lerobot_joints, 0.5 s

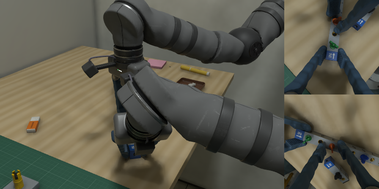R joints 47 -16 -7 63 115 147 102, 626 -56 844, 0 0 -100, 54 -84 0, 29. L joints 45 13 -35 68 95 -101 -29, 624 24 820, 2 -58 -81, -100 -3 0, 24. Camera 686 507 1207, -14 -88 -46, -99 15 1
{"right_j1.pos": 46.8, "right_j2.pos": -15.8, "right_j3.pos": -7.1, "right_j4.pos": 63.4, "right_j5.pos": 115.1, "right_j6.pos": 146.6, "right_j7.pos": 102.3, "right_grip.pos": 23, "left_j1.pos": 45.4, "left_j2.pos": 12.5, "left_j3.pos": -35.1, "left_j4.pos": 68.1, "left_j5.pos": 95.3, "left_j6.pos": -100.8, "left_j7.pos": -28.7, "left_grip.pos": 19}

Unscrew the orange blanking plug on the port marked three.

{"right_j1.pos": 46.7, "right_j2.pos": -15.7, "right_j3.pos": -7.3, "right_j4.pos": 63.4, "right_j5.pos": 115.7, "right_j6.pos": 146.1, "right_j7.pos": 102.7, "right_grip.pos": 1, "left_j1.pos": 45.3, "left_j2.pos": 12.6, "left_j3.pos": -35.0, "left_j4.pos": 68.2, "left_j5.pos": 95.2, "left_j6.pos": -100.7, "left_j7.pos": -28.6, "left_grip.pos": 0}
